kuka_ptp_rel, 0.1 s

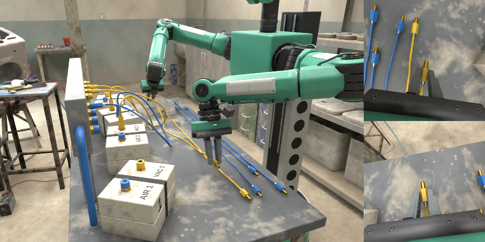R joints 110 37 -124 111 -96 95 -20, 536 -293 857, 1 -55 -83, -100 -1 -1, 15. L joints 103 66 -111 113 -103 93 -44, 520 432 863, 2 33 -94, 100 -1 1, 15. Torso joints 532. Base. Camera 853 1073 1270, -32 -88 -36, -94 34 -1

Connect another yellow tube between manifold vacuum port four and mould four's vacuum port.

R: PTP_REL {A1 1.09, A2 1.36, A3 1.56, A4 0.07, A5 1.39, A6 -0.61, A7 0.03}
R: GRIP(0.3)
L: PTP_REL {A1 1.81, A2 -1.32, A3 0.43, A4 0.63, A5 1.38, A6 -0.19, A7 -0.98}
L: GRIP(0.0)
